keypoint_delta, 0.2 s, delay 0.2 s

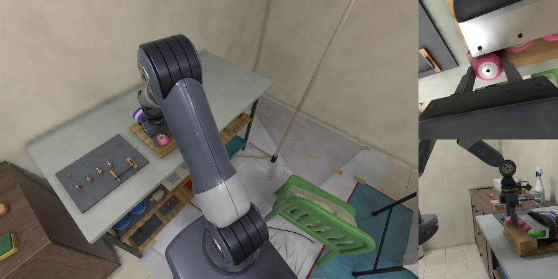R -196 644 523, 0 100 1, 68 -1 73, 57. Base. Camera 720, 1 78 63, 100 -1 0

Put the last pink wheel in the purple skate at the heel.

R500505499491500489510500512
